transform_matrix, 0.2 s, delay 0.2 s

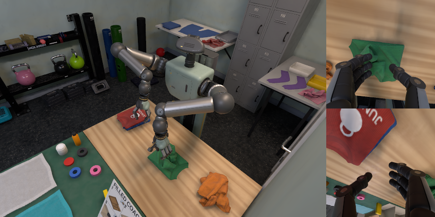R 425 -81 920, 24 7 -97, -59 80 -9, 39, tips 0 -29 145, 23 28 146, 0 28 147, -23 28 146. L 526 215 924, -5 2 -100, -1 -100 -2, 40, tips 0 29 144, 23 -28 146, 0 -28 147, -23 -28 146. Base. Camera 994 647 1824, -55 -51 -66, -70 71 3
right matrix: -0.769 -0.591 0.244 0.425 -0.593 0.802 0.073 -0.081 -0.238 -0.089 -0.967 0.920; gripper: 0.039; thumb: 0.000 -0.029 0.145; index: 0.023 0.028 0.146; middle: 0.000 0.028 0.147; ring: -0.023 0.028 0.146
left matrix: 0.999 -0.008 -0.048 0.526 -0.007 -1.000 0.019 0.215 -0.048 -0.019 -0.999 0.924; gripper: 0.040; thumb: 0.000 0.029 0.144; index: 0.023 -0.028 0.146; middle: 0.000 -0.028 0.147; ring: -0.023 -0.028 0.146
base: 0.000 0.000 0.000

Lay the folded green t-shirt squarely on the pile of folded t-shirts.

right matrix: -0.863 -0.439 0.249 0.420 -0.431 0.898 0.089 -0.017 -0.263 -0.031 -0.964 0.916; gripper: 0.040; thumb: 0.000 -0.030 0.145; middle: 0.000 0.028 0.146
left matrix: 0.999 -0.008 -0.048 0.529 -0.006 -0.999 0.045 0.181 -0.049 -0.045 -0.998 0.918; thumb: 0.000 0.030 0.144; index: 0.023 -0.029 0.147; middle: 0.000 -0.028 0.146
